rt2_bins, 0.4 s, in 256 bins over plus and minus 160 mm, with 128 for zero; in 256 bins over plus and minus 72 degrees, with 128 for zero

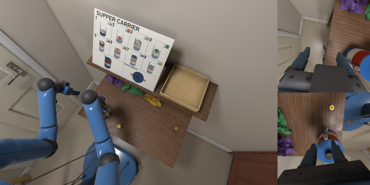R 413 128 210, 8 0 -100, -99 -15 -8, 43. L 424 379 193, 33 0 -95, 0 -100 0, 80. Base. Camera 293 -184 1037, 36 17 -92, 47 -88 2

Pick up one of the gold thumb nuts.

0 145 64 120 128 122 125 139 128 128 128 128 128 128 39 128 128 128
